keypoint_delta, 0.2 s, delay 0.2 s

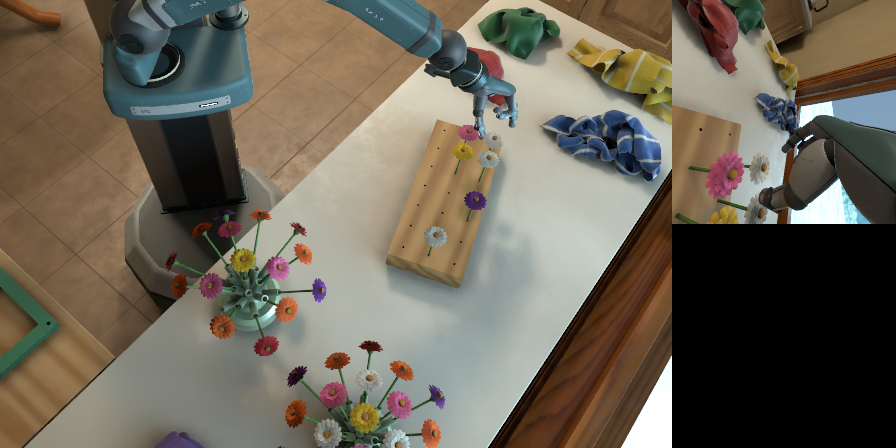R 373 1006 824, 22 87 -45, 90 0 43, 39, tips 15 9 124, 16 84 125, 6 43 74. Base. Camera 1177, 2 87 50, 100 -3 0

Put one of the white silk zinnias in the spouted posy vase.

R501526499510501506489501496t500508500i499491500m500500500
